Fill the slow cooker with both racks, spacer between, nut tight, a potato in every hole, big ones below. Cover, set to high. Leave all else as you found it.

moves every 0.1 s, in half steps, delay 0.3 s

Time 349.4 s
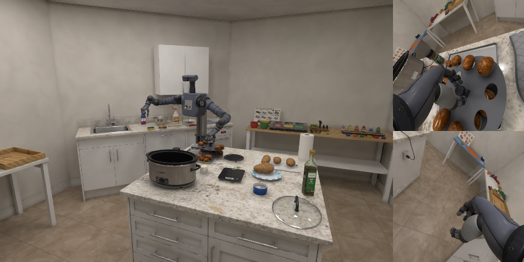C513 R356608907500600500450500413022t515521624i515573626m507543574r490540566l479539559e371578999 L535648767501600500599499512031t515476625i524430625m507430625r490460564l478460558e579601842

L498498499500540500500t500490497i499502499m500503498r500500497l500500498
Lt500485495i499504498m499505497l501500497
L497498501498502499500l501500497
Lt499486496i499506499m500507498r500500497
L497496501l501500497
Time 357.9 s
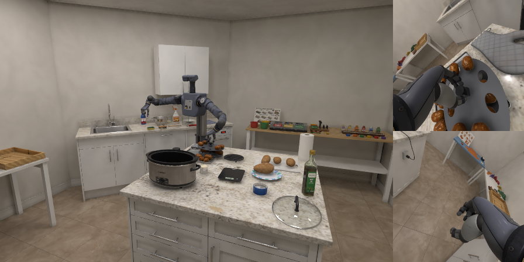C513 R356608907500600500450500413022t515521624i515573626m507543574r490540566l479539559e371578999 L535648767499600500588500452023t516474625i524437626m506436626r490460566l479461560e565596829

L497500501500478500500t500485496i499507499m500508498r500500497l501500497
L496500500498446499500i499507499r500500497
L497500501498426499500m499508498l501499498
L500500500499420502500t500485496r500500497l500500498e568514562
L501500498499418502500i500504498l500500498
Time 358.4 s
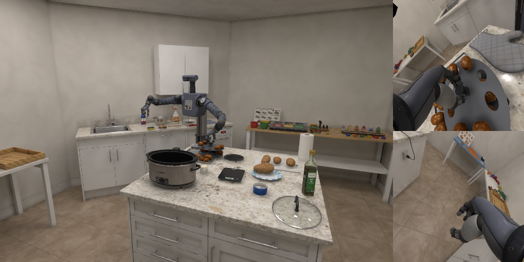C513 R356608907500600501450500413022t515521624i515573626m507543574r490540566l479539559e371578999 L535648767500600500589500455022t516472624i523435624m507434624r490460562l479461557e565597829

L500500496500410500500
L499500497500402500500t502485496r500499498l500499498e542528568
L501498498499400502500e516556565
L503498499499402502500e489574556
L504500498502400501500i499506499m500508497r499499499l500499499
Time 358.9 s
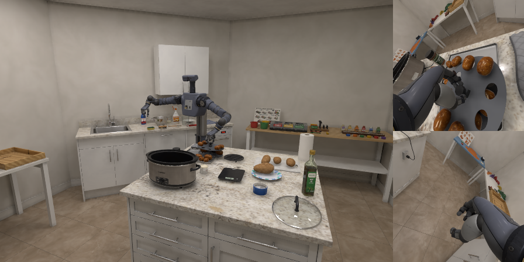C513 R356608907500600500450500413022t515521624i515573626m507543574r490540566l479539559e371578999 L534648767501600500596500529021t516472624i524436624m506435625r491460559l479461553e582600846

L502500497500398500500e476544521
L503500499500396500500
L502500501500392500500r500498499l500499499
L503500499501392498500
L503500499501392498500e434522455
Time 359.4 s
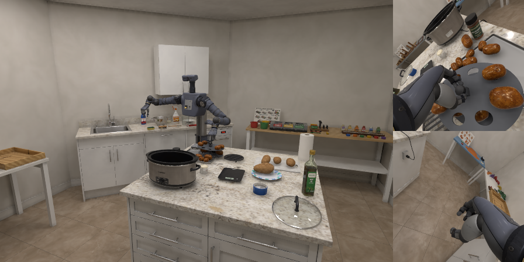C513 R356608907500600500450500413022t515521624i515573626m507543574r490540566l479539559e371578999 L535648767500600500533500594021t517472624i524436625m506435625r490458557l478459551e581615858

L503500502501398498500t500493498i499503499m500504498r500501500
L503500502500408500500t499500500i500499500m500500501l500501501e430510453
L503498502500452500500t500501500i500498500m500498500
L503500502501520498500t500502500i500497500m500497500
L503500502501572498500t500503500i500497500m500497499
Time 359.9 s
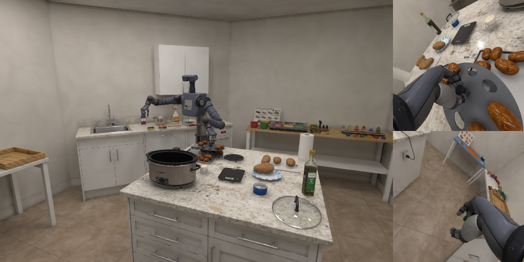C513 R355608907500600500450500413022t515521624i515573626m507543574r490540566l479539559e371578999 L535648767500600499439500579021t517472624i524436625m506435625r490457556l478458551e565624850

L503498502500598500500
L501498503500608500500
L497500501500610500500i500499500m500499500r500501502l501500501
L496500500499608502500
L497498501499604502500l501500501
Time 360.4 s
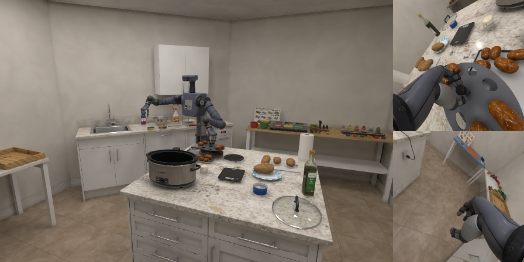C513 R356608907500600500450500413022t515521624i515573626m507543574r490540566l479539559e371578999 L535648767500600500458500591029t517475624i524432625m506431625r490458556l478459551e571621853

L500496500499600502500t499500500r500500503l500501503
L501496498498600503500r500500503l500501503
L499496497498600503500l500501502
L498498499499602502500r500501503l501501502
L497498498499602502500i500499500r500501503l501501503e465470433
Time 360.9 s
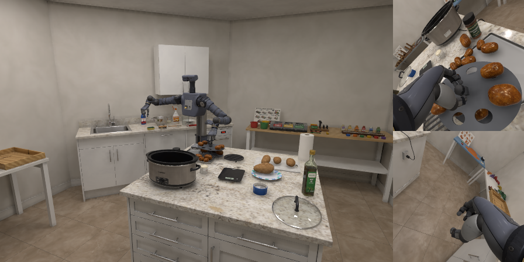C513 R356608907500600500450500413022t515521624i515573626m507543574r490540566l479539559e371578999 L535648768501600501552499585031t516476624i524431625m506430625r490459558l478459553e585610857

L498498496499592502500r500501504l501501504
L499496497499584502500r500500502l500500502
L502496501500580500500t499494500i499506500m500506500r500500502l500500502
L502498501500578500500t499500500i499511500m500511500
L500498500500568500500i500511500m500511500
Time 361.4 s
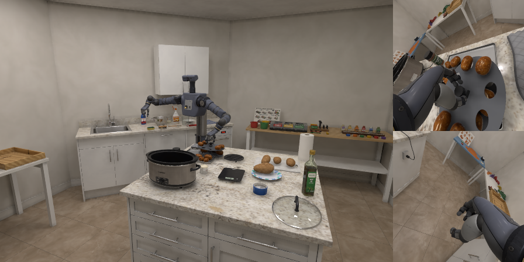C513 R356608907500600500450500413022t515521624i515573626m507543574r490540566l479539559e371578999 L535648767501600500600500510031t516476624i524430625m506430625r490460564l479461558e579601842

L498498499500538500500t500496499i500498500m500499499
Lt501487497i499497499m500498498r500499498l500499498
Lt501481495i499499498m500499497r500500497l501500497
L500498500500500500500t501484496i499503498m500503498
Lt501486497i500506499m500507498r500500497l501499497
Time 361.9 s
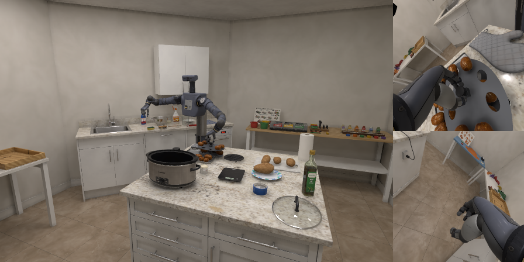C513 R355608907500600500450500413022t515521624i515573626m507543574r490540566l479539559e371578999 L535648767500600500587500450024t515477625i524438626m506437626r490460566l479461560e564597829

L495498501t501488497i499506499m500508498r500500497l501500498
L496498502498490499500t501492499i500504500m500506499l500500498
L499500502498462499500t501489497i499503499r500500497l500500498
L499500502500434500500t501486496m499505498l500500498
L498500503499422502500t501490497i499501499m500504499r500499497l500499498e563528559
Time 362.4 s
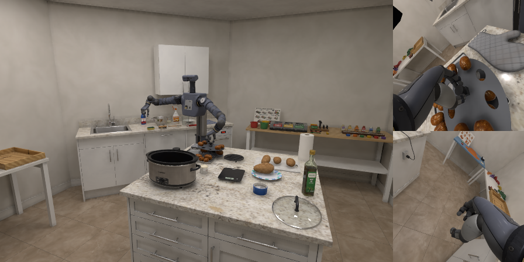C513 R356608907500600500450500413022t515521624i515573626m507543574r490540566l479539559e371578999 L535648767500600500587500450021t515472624i524436625m506434624r490460561l479460555e563596828

L498500503499420502500t501489497i500502500l500499498
L499498502499416502500t502486496i500503499m500506498
L498498503500406500500i500504499r499499499l500499499e540538571
L498500503500400500500t502485496i499505498m499508497l500499499
L498498503499400502500t503485496i499505499r499499499e506556561
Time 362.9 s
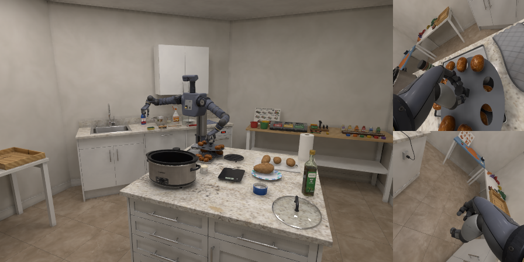C513 R356608907500600500450500413022t515521624i515573626m507543574r490540566l479539559e371578999 L535648767500600500600500504022t515472624i523436624m506434625r491459558l479460552e577601841

L498498503499400502500e488560549
L496498502500398500500
L496500502500398500500m500509497r500499499
L496500502498394499500
L495500501501392498500
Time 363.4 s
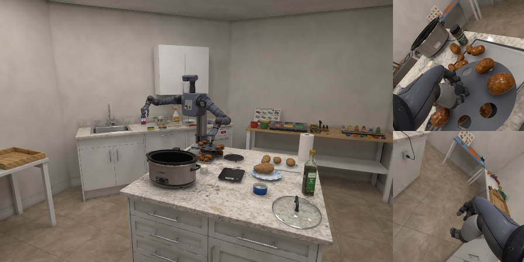C513 R356608907500600501450500413022t515521624i515573626m507543574r490540566l479539559e371578999 L535648768500600500558500581021t515470624i523436625m506434625r490458556l478458551e582613857

L496500500501390498500
L496500500500392500500t501490498i499505499m500507498e423522449
L496500500500402500500t500497499i500502499m500502499
L496500500501424498500t500501500i500499500m500499500
L497500501503486499500t500502500i500498500m500498500
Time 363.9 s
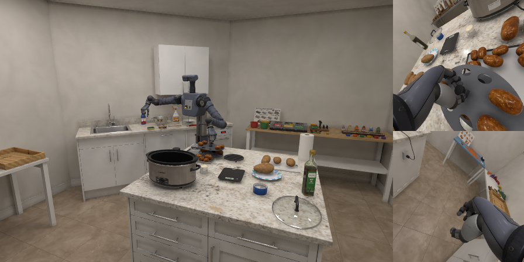C513 R356608907500600500450500413022t515521624i515573626m507543574r490540566l479539559e371578999 L534648768500600500464500593021t516470624i523435625m506434625r490458556l478458551e570624855

L497500501503548499500t501503500i500497500m500497500
L501498503501586498500i500497500
L503496502500602500500e586468543
L504498500500608500500
L501498498500608500500t500502500m500501500r500501502l500501501
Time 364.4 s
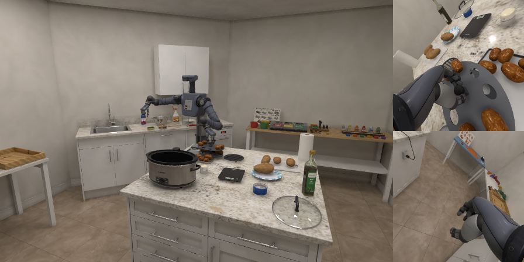C513 R355608907500600501450500413022t515521624i515573626m507543574r490540566l479539559e371578999 L534648767500600500435500576025t515472624i523433625m506430625r490458556l478458551e562625850

L501498498499604502500i500499500r500501504l500501504
L501496498499600502500r500502508l500501503
L504498498499598502500t500502500r500501506l501502506
L504498498499598502500r500501504l501501504
L501500498500600500500r500500502l501501503e487470451
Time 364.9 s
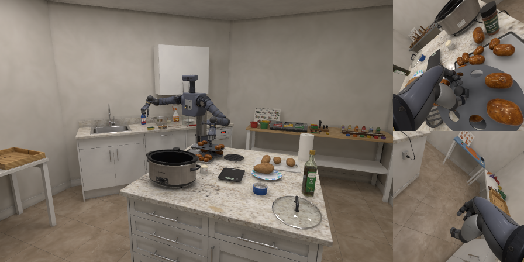C513 R356608907500600500450500413022t515521624i515573626m507543574r490540566l479539559e371578999 L534648768501600501528499596030t516475624i523431625m506430625r490458557l478459552e581615858

L498500499500604500500l500500502
L498500499500600500500r500500501
L499500497500592500500t499499500r500500501
L501498498502586501500t499501500i500503500m501504500r500500502l500500501
L503496499502582501500i500511500m501511500
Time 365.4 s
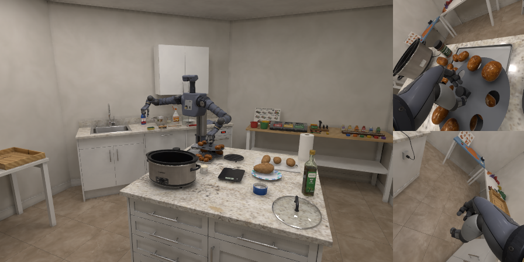C513 R356608907500600500450500413022t515521624i515573626m507543574r490540566l479539559e371578999 L534648768501600500594499534032t516477624i523430625m506430625r490460564l479461558e582604847

L500498500500576500500m500511500r500500501
L497500501500546500500t500495500i500499500m500500499
L500500500500516500500t501489499i499499499m499499499r500500498l501500498
Lt501484497i499502498m500500498r500500497
Lt501483496i499505498m500504498l501499497
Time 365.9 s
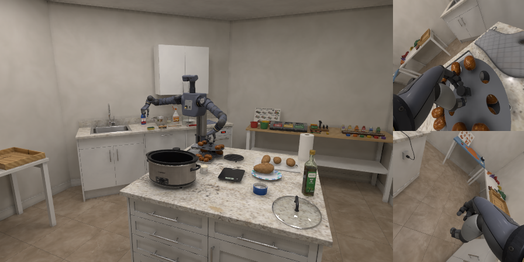C513 R356608907500600500450500413022t515521624i515573626m507543574r490540566l479539559e371578999 L534647767500600499590500456026t515478624i524437626m507438626r490460566l478461559e566597830

L499500502501494498500t502484496i499507498m500506498r500500497
L499498502501466498500i499508498r500500497l501500497
L499498502501438498500l500500498
L502498501500424500500m500504499r500500497l500500498
L503498499499420502500l500500498
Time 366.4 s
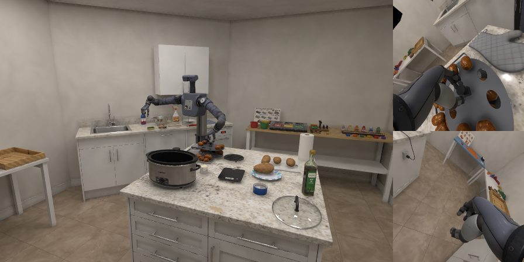C513 R356608907500600500450500413022t515521624i515573626m507543574r490540566l479539559e371578999 L535648767500600500587500451022t514473624i523435625m506437624r490460563l479460557e564597829

L503498499500414500500e558522568
L502498501498404499500t504486496r500499497l500499498
L502498501498398499500e540534574
L503498502497400501500e517548563
L503498502497402501500
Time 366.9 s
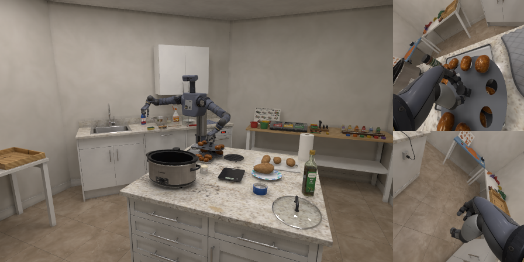C513 R356608907500600500450500413022t515521624i515573626m507543574r490540566l479539559e371578999 L535648767501600501598499517021t513473624i523435625m506438624r490460559l479460553e580600843

L503498502500402500500t505486497m499505498r500499499l500499499e494538534
L502498501500402500500
L502498501498400499500
L501498503498396499500t503486496r499499499
L501498503498394499500
